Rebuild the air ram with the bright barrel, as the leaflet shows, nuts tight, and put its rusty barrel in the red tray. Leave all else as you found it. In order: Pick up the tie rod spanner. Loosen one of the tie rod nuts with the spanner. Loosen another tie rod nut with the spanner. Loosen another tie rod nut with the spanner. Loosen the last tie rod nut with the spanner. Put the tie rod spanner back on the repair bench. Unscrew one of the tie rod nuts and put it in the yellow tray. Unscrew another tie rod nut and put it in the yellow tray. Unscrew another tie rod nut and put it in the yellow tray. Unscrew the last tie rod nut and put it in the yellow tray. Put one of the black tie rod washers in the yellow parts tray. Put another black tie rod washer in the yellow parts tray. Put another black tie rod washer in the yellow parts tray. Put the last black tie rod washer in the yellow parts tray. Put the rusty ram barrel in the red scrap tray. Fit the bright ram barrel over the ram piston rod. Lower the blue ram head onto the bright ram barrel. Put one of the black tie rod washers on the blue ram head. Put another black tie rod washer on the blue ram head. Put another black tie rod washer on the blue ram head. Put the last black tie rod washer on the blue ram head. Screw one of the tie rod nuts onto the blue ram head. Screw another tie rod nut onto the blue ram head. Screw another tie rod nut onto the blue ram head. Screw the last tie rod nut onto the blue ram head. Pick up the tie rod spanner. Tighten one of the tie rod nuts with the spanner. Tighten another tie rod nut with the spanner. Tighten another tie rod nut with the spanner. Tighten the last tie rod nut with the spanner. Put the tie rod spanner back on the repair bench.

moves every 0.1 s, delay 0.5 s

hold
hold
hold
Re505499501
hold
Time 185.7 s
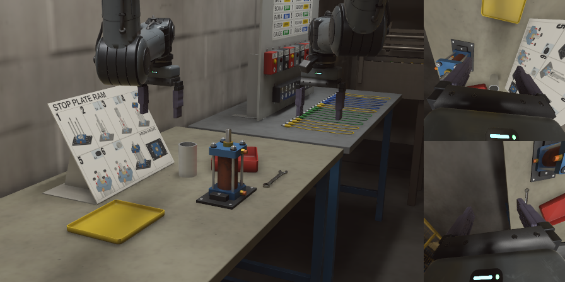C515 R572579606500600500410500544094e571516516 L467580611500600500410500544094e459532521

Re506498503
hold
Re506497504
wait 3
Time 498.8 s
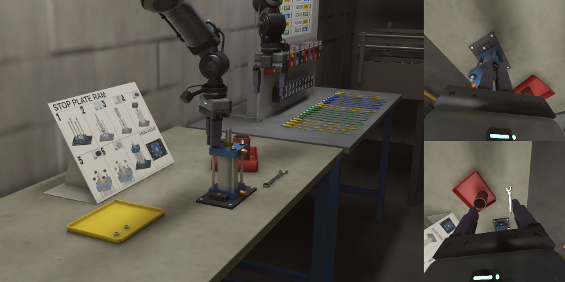C515 R546579687500600500590500457076e591466728 L503601614500600500468500595013e474496556

L500500500500556500500e501490511
L500500500500557500500e500499501
L500500500500557500500e500503498
L500500500500556500500e500500500
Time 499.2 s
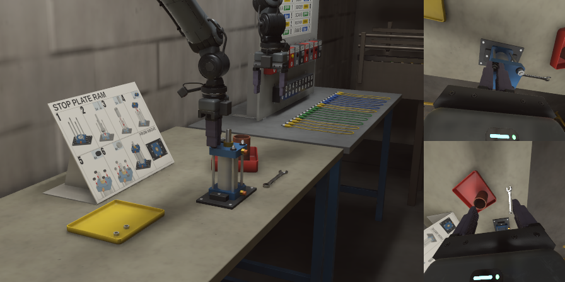C515 R546579687500600500590500457076e591466728 L503601614500600500552500585013e472488562

L500500500500556500500e500499501
L500500500500556500500e500499500
L500500500500556500500e500500500
L500500500500557500500e500501499
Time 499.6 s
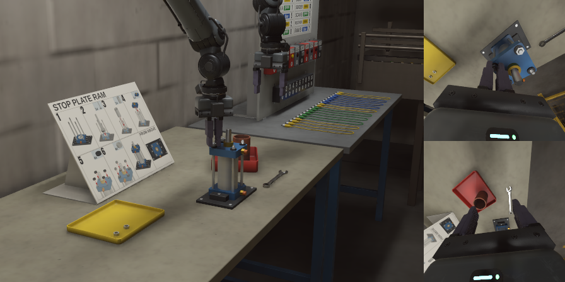C515 R546579687500600500590500457076e591466728 L503601614500600500599500516013e472483567

L500500500500557500500e500496503
L500500500500556500500
L500500500500556500500
L501500501500553500510e507476526
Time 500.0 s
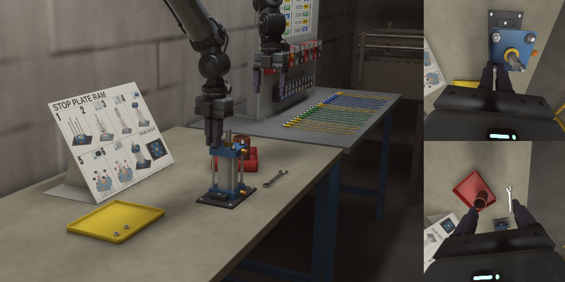C515 R546578687500600500590500457076e591466728 L503601614500600500576500436013e472483567

L500500500499533500508e507480522
hold
hold
L500500500500500500500
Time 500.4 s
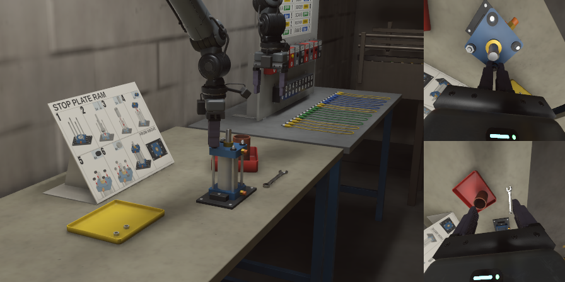C515 R546579687500600500590500457076e591466728 L503601614500600500500500400013e472481569

hold
hold
hold
hold
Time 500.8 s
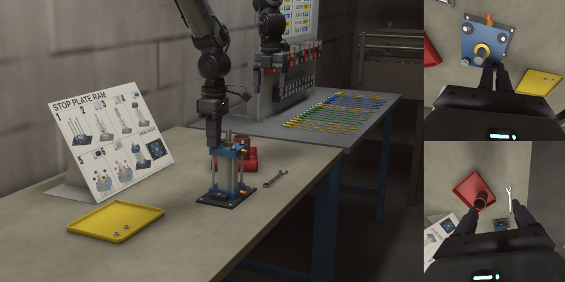C515 R546579687500600500590500457076e591466728 L503601614500600500461500408013e474473576

hold
L500497500500486500500
L500494500500474500500
L500492500500477500500
L500490500500485500500
L498488498500490500500
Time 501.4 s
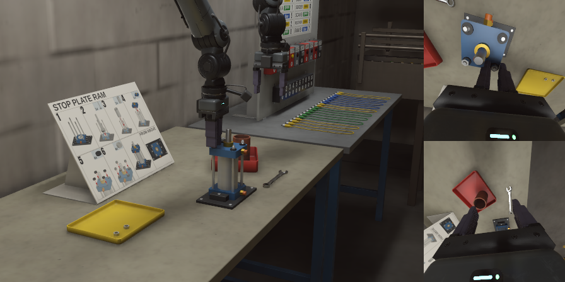C515 R546579687500600500590500457076e591466728 L503601614500600500461500408021e474474576

L494488493500491500500
L487494485500484500500
L478502478500474500500
L471510470500464500500e486518452
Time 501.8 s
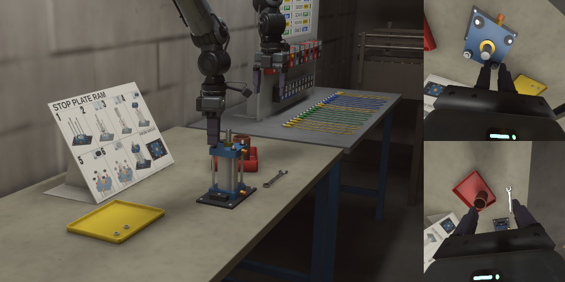C515 R546579687500600500590500457076e591466728 L503599614500600500488500401021e473475573

L467517466500457500500e490530441
L466524462500454500500e496531441
L466527463500453500500e501525449
L466528463500452500500
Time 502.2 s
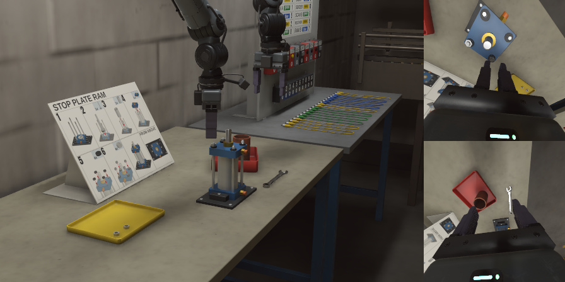C515 R546579687500600500590500457076e591466728 L500595611500600500507500400021e469472568

L466528464500452501500
L466528464500453501500
L466528464500453500500
L466528464501453500500
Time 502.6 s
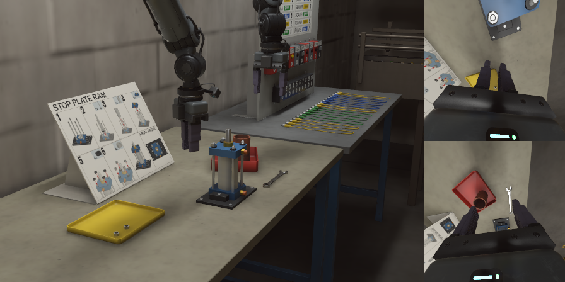C515 R546579687500600500590500457076e591466728 L486602596500600500564500423021e465483544

L467527464500454501500
L470524467500458501500
L474521474500464501500
L482515481500475500500
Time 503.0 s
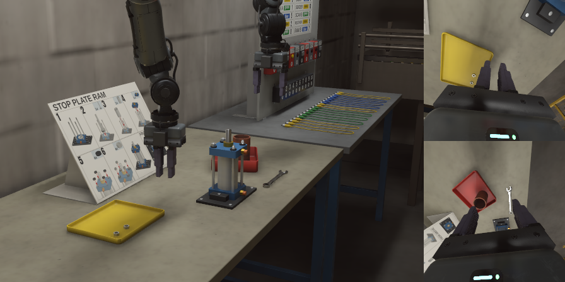C515 R546579687500600500590500457076e591466728 L471614580500600499599500487021e468491527

L490510490500485500500
L495505495500493501500
hold
hold
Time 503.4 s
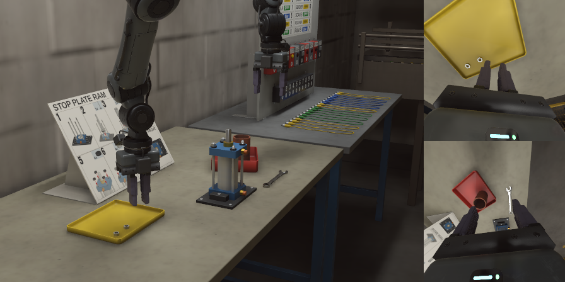C515 R546579687500600500590500457076e591466728 L457626564500600500584500554021e474499519

hold
L500508501
L500516502
L501517502
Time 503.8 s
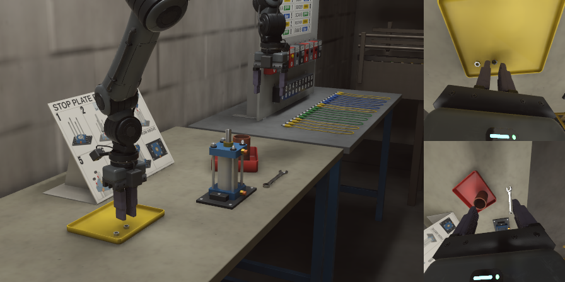C515 R546579687500600500590500457076e591466728 L451631558500600500566500575021e476503519

L500513501
L499506500
hold
hold
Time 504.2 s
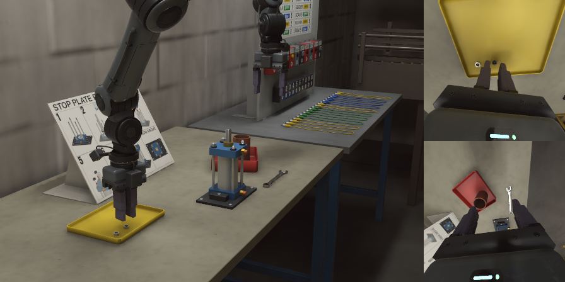C515 R546579687500600500590500457076e591466728 L451632558500600500566500575021e477504519

L500500500500500500488
hold
hold
hold
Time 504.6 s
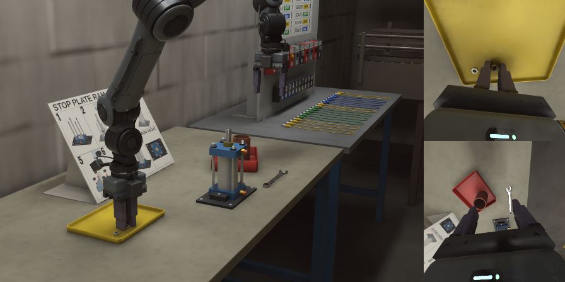C515 R546579687500600500590500457076e591466728 L451638559500600500567500575021e479508524

hold
hold
L500500500500500500496
hold
hold
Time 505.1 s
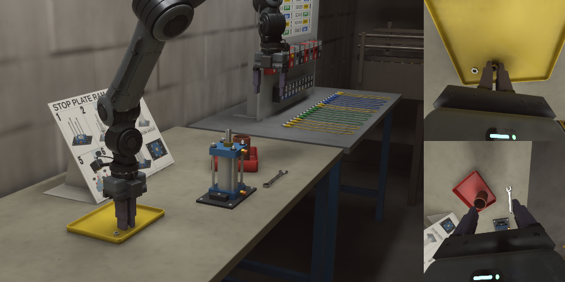C515 R546579687500600500590500457076e591466728 L451638559500600500567500575013e479508524

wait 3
L500489500
L502478501500498500500
L505476503500491500500
L512481509500482499500
L522482516500470499500
L529479521500459500500e504501488
L533477524500453500500e505503490
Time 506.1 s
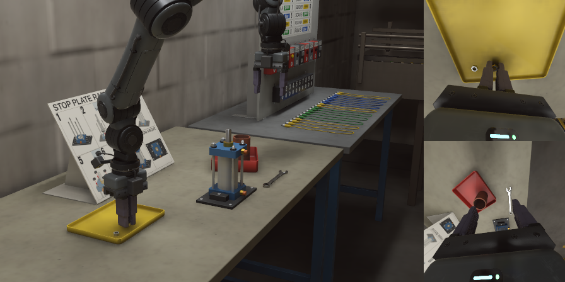C515 R546579687500600500590500457076e591466728 L451635559500600500566500575013e478507522

L535477526500451500500
L535477525500450500500
L535477526500450500500
L535477526500450499500
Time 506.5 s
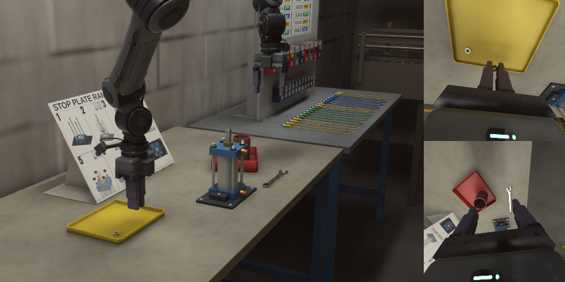C515 R546579687500600500590500457076e591466728 L458625564500600500536500593013e477503515

L535477526500450499500
L534478525499451499500
L534478525499452500500e509515519
L532480524500455500500e508514521
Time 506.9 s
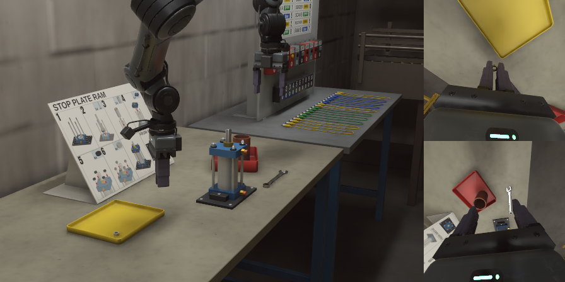C515 R546579687500600500590500457076e591466728 L473614575499600500462500592013e480506511

L529481522500458500500e508513522
L529483521500459499500e498503527
L530485523500459499500e486490534
L530487523500459500500e483485539
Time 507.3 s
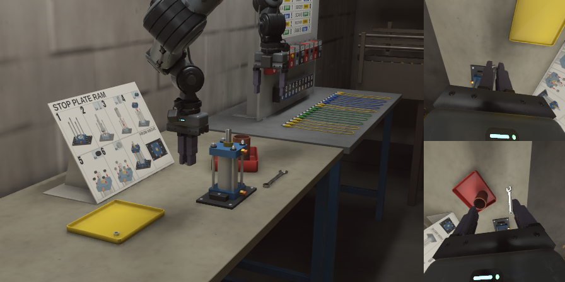C515 R546579687500600500590500457076e591466728 L489604587500600500409500541013e485513515

L530489522499460500500e488486540
L528493520499463499500e493488537
L520500514500474499500e496491527
L512507508500484500500e497494516
